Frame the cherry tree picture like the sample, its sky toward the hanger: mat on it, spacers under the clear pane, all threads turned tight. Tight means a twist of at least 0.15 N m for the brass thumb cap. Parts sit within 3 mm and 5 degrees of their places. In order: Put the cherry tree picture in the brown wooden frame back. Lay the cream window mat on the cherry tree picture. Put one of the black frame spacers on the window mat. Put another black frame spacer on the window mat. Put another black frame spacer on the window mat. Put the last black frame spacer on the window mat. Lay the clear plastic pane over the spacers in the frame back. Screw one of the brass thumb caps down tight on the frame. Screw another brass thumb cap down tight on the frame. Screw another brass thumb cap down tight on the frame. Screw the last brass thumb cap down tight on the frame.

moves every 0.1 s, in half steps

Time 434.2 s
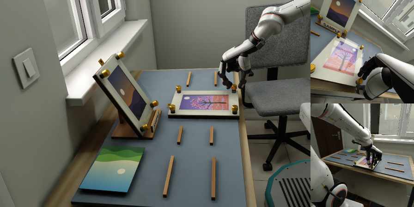C527 R570639543503600499412503546027t521542677i534590678m509590678r486557594l470556584e693538507

R501498502499462503500
R501498502499464503500
R499498503501464502500
R499498503500464500500
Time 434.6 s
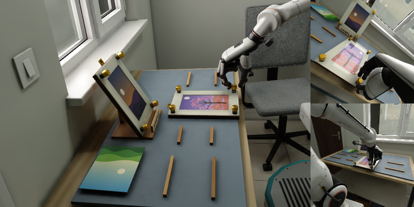C527 R570639544502600501402502520027t521542677i534590678m509590678r486557594l470556584e692538504

R501500502498464501500
R501500502498462501500
R500500500498456501500
R498498501498452501500
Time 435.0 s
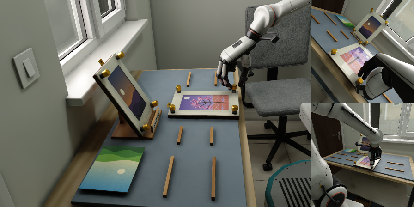C527 R570639544502600501401502489027t521542677i534590678m509590678r486557594l470556584e686536504

R499498503498446501500
R501500502497438499500
R500502500497432499500
R501500502499422498500
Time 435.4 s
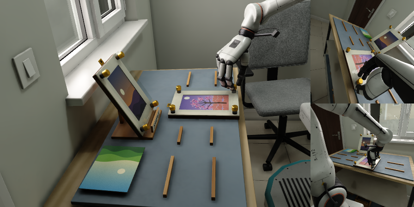C527 R570639544501600502418502443027t521542677i534590678m509590678r486557594l470556584e674535510

R501500502499412498500
R499504503499406496500
R500506500499402496500t500502500i500499500m500498500
R500504500497432497500t500505500i500496500m500495500
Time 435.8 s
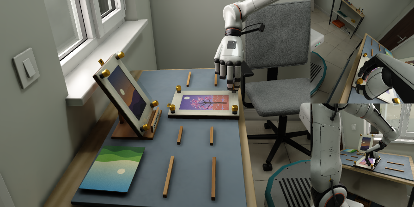C527 R569639544499600502473502404025t522543677i534590678m509589678r486557594l470556584e656536522

Ri500496500
R503500501499496496500t500505500i500495500m500495500
Rt500499500i500495500m500495500
Rt500499500i500495500m500495500
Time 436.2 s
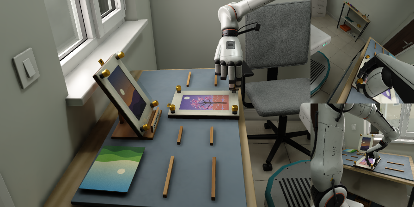C527 R569639544500600501478501402017t521546677i534584678m509584679r486557594l470556584e652537524

Rt500503499i499500500m499499499
Rt501508498i499499499m499498498r500500498l501500499
Rt501513497i499496498m499496497r500500496l501501496
Rt501513497i499494498m500494498r500500496
R502500499500504500500t501508498i499496499m500495499r500500496l501501496
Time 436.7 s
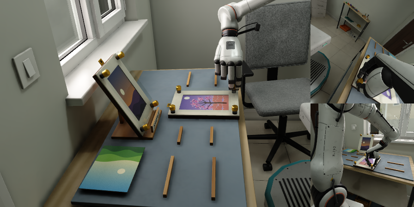C527 R569639544500600501478502402014t521549676i534584678m509584677r486557590l470556581e652537524

R502500499500534500500r500500496l501501497
R502500499500574500500m500496498r500501496l501501497
R502498499500594500500t501509498m500496498r500501496l500501497
R502498499501594502500t501510497i499495498m500495497r500501496l500500497
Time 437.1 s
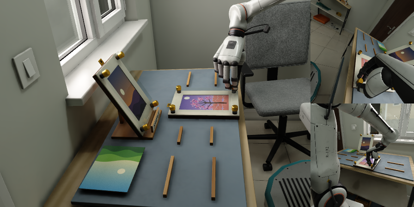C527 R569639544502600501438502422014t521548676i533584678m509584678r486558586l470558577e662535518

R502500499501588504500t501512497r500501496l500500497
R502500499503576503500r499501496l500501497
R502498499503568501500l500501497
R502498499501560502500r499502498l500501498
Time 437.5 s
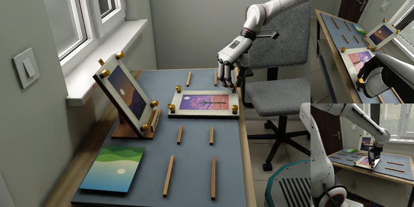C527 R570640544503600500405503470014t521549676i533584677m509584677r486559581l469559573e678535508

R502498499501554504500
R502498499503548501500
R500498500503544501500
R500500500503540501500
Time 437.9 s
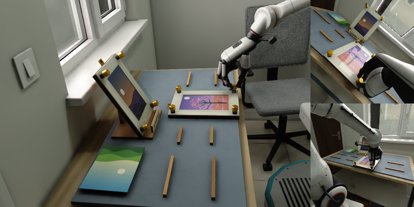C527 R570640544502600499400502508014t521549676i534584678m509584677r485560580l469559573e688537504

R500498500503536501500
R500498500502536499500
R500500500502536499500
R500500500500536500500
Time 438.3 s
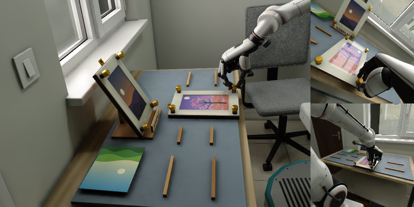C527 R570640544502600499406502535014t521549676i534584678m509584677r485560580l469559573e692538505

R500500500500536500500
R500500500500538500500
R500500500502542499500
R500500500502546499500
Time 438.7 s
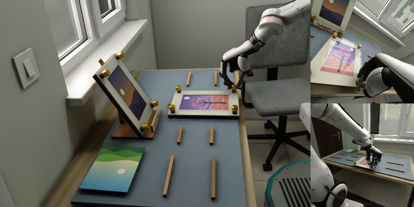C527 R570640543501600499420502560014t521549676i534584678m509584677r485560580l469559573e693538508

R500500500499556498500t500510497i499494498r500501499
R501500502499568498500
R501500502501576497500
R500500500501586497500
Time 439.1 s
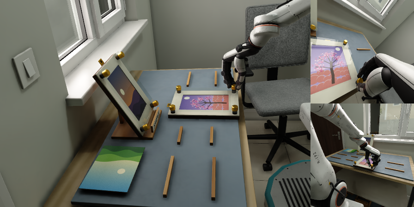C527 R570639543500600498458502591014t521549676i534584678m509584677r486561580l469559572e684536513

R500500500499596498500
R501500502499602498500
R501500502499602496500
R501500502499600496500
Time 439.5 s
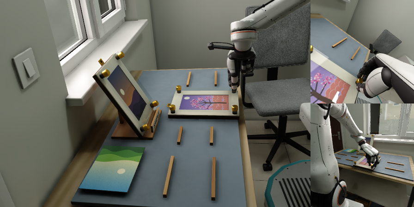C527 R569639544498600499531502595014t521549677i534584677m509584677r486561580l469559572e661535513

R501500502497600497500
R501500502497602499500
R501500502497594499500
R503500501497558499500t501512496m500496499
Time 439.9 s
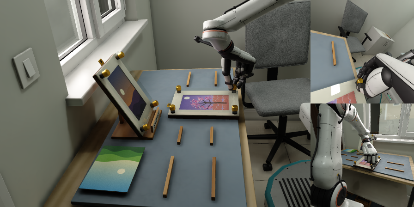C527 R569639544498600501587501549014t520548677i534583677m509583677r486561580l469559572e641539516

R503500501
hold
hold
Rt501506498i499498499m500498499
Rt500500501i500499500m500499500
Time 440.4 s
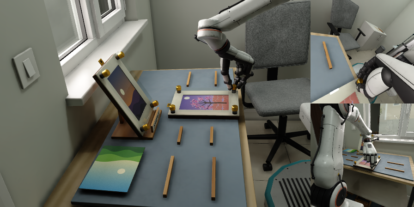C527 R569639544498600500591501541015t520548676i534583677m509584677r486561580l469559572e639540516

Rt500499500i500501500m500501500
R502500499498500501500t500499500i500502500m500502500
Rt500498499i500503500m500503500
Rt500498500i500503500m500503500
Rt500497500i500503500m500503500
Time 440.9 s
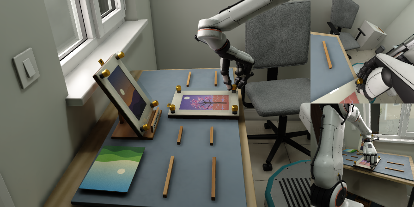C527 R569640544498600499591502541021t520545676i534587677m509587678r486561580l469559572e639540516

Rm500503500r500499502l501498503
Rt501499500r500499505l500499505
Ri500501501m500502500r500498505l501496506
R503496501500478500500i500501501r500498509l501498507
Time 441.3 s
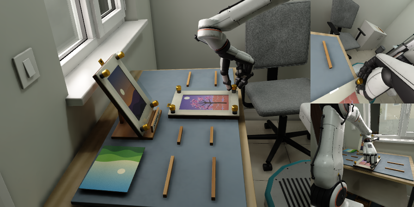C527 R569640544498600499590502543025t520543676i534589678m509590678r486559585l469556578e639540516

R503496501500436500500t501500500r500500506l500500505
R502494499500408500500i500501500r500501505l501500505
R502494499500400500500r500500503
R503496501501398502500r500498503l501500502
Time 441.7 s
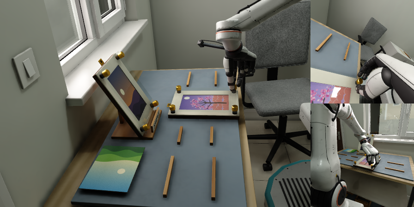C527 R569639544500600498544502590026t521543676i534590678m509590678r486558592l470555584e652536514

R503498501501398502500r500499502l500500501
R502498499501398502500r500499501
R502496499501400504500r500500501
R504496501501404504500
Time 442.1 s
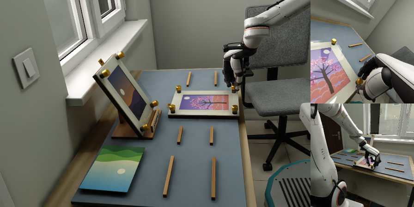C527 R569639543502600498469503595026t521543676i534590678m509590678r486557594l469555584e676535513

R504496501501416504500
R503498501501424504500
R501498502501436502500
R501498502501444502500
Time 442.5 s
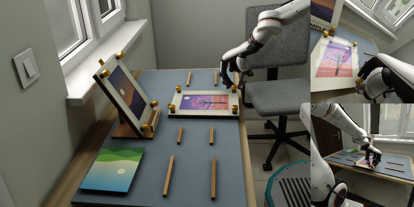C527 R570639543503600499425503566026t521543676i534590678m509590678r486557594l469555584e691537510

R501496502499452503500
R501496502499458503500
R501496504499462503500
R501500504499464503500
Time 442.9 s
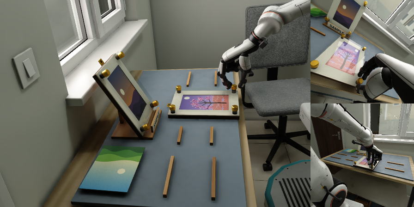C527 R570639544503600500408503538026t521543676i534590678m509590678r486557594l469555584e693538506

R501500502499464503500
R501498502501466502500
R499498503500464500500
R499500503498462501500
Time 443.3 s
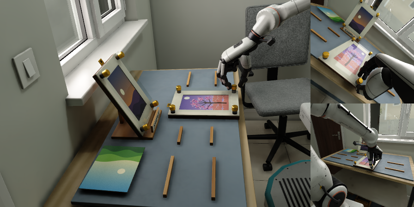C527 R570639544502600501401502511026t521543676i534590678m509590678r486557594l469555584e690537504

R501500502498460501500
R500498500498458501500
R498498501498452501500
R501500502498446501500
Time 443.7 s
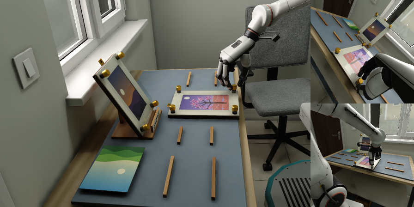C527 R570639544501600501403502477026t521543676i534590678m509590678r486557594l469555584e683536505

R501500502498438501500
R501500502499432498500
R499500503499422498500
R498502501499414496500
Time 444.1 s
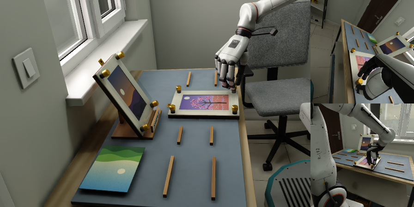C527 R569639544500600503429502430026t521543676i534590678m509590678r486557594l469555584e670534513

R501504502499406496500
R501506502499404496500t500501500i500498500m500499500
R501504502497434497500t500504500i500495500m500496500
R500502500499474496500i500495500
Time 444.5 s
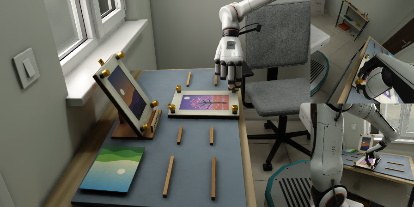C527 R569640544499600502478502402021t521545676i534587678m509588678r486557594l469555584e653536524

Rt500504500i500494500m500495500
Rt500504500i500494500m500495500
Rt500499500i500499500
Rt500501500i499498499m499500500
Rt501507498i499496498m500498499r500500498l501500499
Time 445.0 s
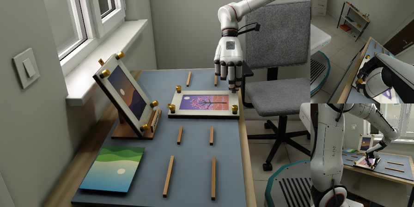C527 R569640544500600502478502402017t521546677i534584679m509584678r486557594l469555584e652537524

Rt501510497i499494498m500497498r500500496l501501496
Rr500500496
R502498499500502500500m500496499r500500496l501501496
R502498499500534500500t501508498r500500496l501501497
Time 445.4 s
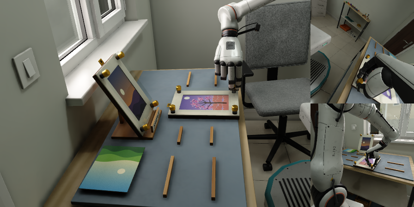C527 R569640544500600502478502403014t521548676i534583678m509584678r486557589l470556580e652537524

R502498499500574500500r500500496l501501497
R503498501498594501500t502510497i499494498m499496498r500501496l500501497
R502498499499596503500t502511497r500501496l500501497
R504498499501588504500t502512497i498493498m500495498r499501496l500501497
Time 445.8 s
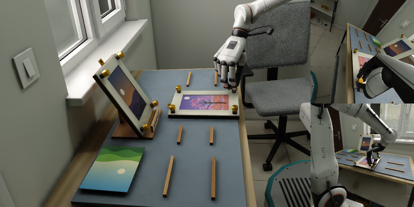C527 R569640544503600500425502434014t521548676i534583678m508583677r486558585l470558576e667534515

R504498499503578503500r499501496l500501497
R502498499503568501500l500501497
R502498499501560502500r500502498
R502498499501554502500
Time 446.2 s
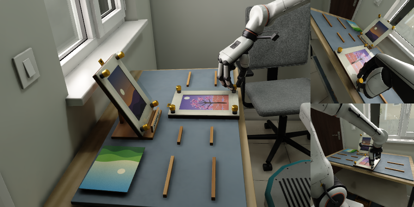C527 R570640544503600499402503481014t521549676i534584678m509584678r486559581l469559573e681535506

R502498499503548501500
R502498499503544501500r499502499
R502498499503540501500
R502498499503538501500
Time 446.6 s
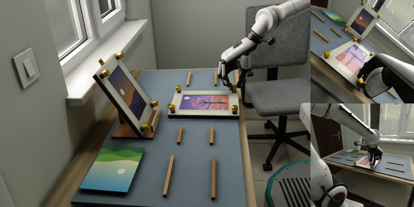C527 R570640544502600499401502515013t521549676i534584678m509584678r485561580l469559572e689537504

R500498500502536499500
R500498500502536499500
R500498500502536499500
R502498499500536500500
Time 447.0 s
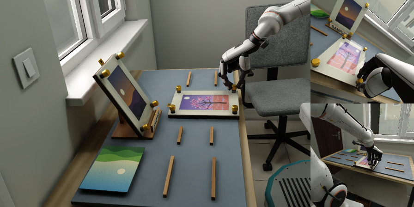C527 R570640544502600499409502541014t521549676i534584678m509584678r485561580l469559572e693538506

R500498500500538500500
R500500500502542499500
R500500500502546499500
R500498500500556500500
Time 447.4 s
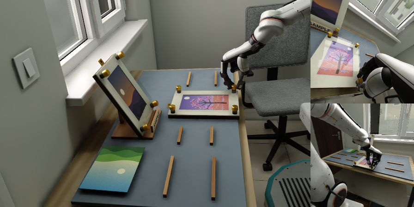C527 R570640544501600499426502567014t521549676i534584678m509584678r485561580l469559572e692537509

R500498500499566498500
R500500500499576498500
R500500500499586498500
R500500500499596498500
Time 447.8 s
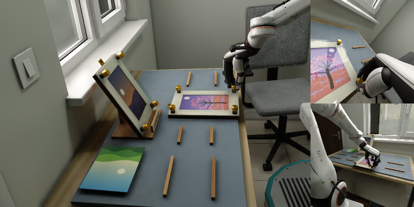C527 R570640544499600498474502596014t521549676i534584678m509583678r485561580l469559572e679535513

R498500501499602496500
R498500501499602496500
R500500500499602496500
R501500502499600496500
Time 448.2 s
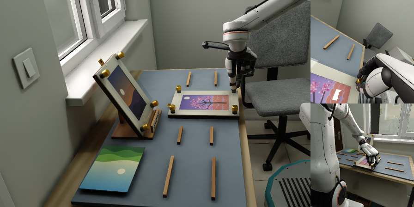C527 R569640543498600499548502588014t521548676i534583678m509583678r485561580l469559572e655535513

R501500502497602497500
R501500502496594499500
R501500502497558499500
R503498501497520499500
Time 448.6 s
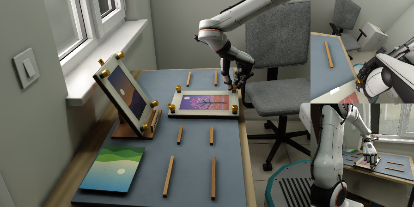C527 R569640544498600501591501542014t520548676i534583678m509583678r485561580l469559572e639540516

hold
Rt503510497i499494498
Rt502508498i499495499m499497498
Rt501503499i500498499m500499499
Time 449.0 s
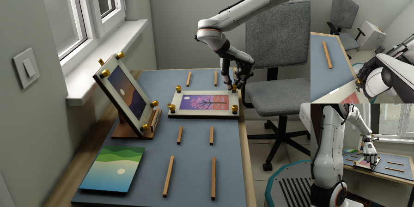C527 R569640544499600500591501541014t521548676i534583678m509583678r485561580l469559572e639540516

Rt499500500i500501500m500501500
Rt500499500i500502500m501502501
Rt500499500i499502500m500502500
Rt500498500i500503500m500503500
Rt500496500i500506500m500505500r500499502l500499502
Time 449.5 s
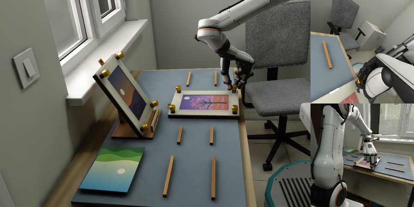C527 R569640544498600499591502541019t521545677i534586678m509586678r485561580l469559572e639540516

Ri500505500r500500505
Rt501498500m500503500r500497508l501497507
Rt501500500r500499504l501499504
R500500500500494500500r501496506l501498507
